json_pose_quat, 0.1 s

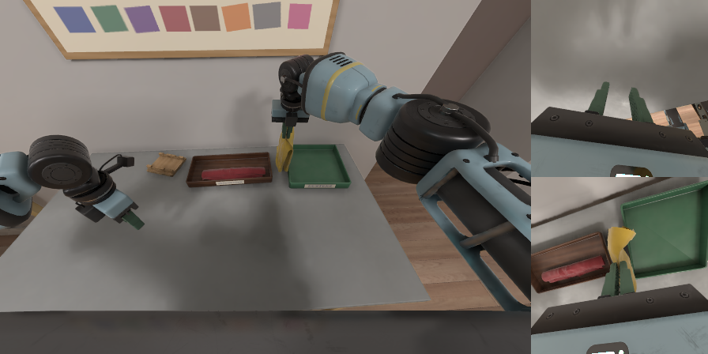R 701 -71 183, 19 3 -98, 1 -100 -3, 4. L 400 343 132, 0 0 -100, -46 -89 0, 36. Base. Head 0 49. Camera 184 1 547, 66 0 -75, 0 -100 0
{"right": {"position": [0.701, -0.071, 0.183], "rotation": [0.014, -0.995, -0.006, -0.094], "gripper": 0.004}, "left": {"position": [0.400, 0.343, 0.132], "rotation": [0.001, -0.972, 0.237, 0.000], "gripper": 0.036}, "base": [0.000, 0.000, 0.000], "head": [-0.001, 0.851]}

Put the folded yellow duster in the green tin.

{"right": {"position": [0.701, -0.072, 0.182], "gripper": 0.000}, "left": {"position": [0.400, 0.342, 0.132], "rotation": [0.002, -0.972, 0.237, 0.000]}, "base": [0.005, 0.014, 0.000], "head": [0.000, 0.850]}
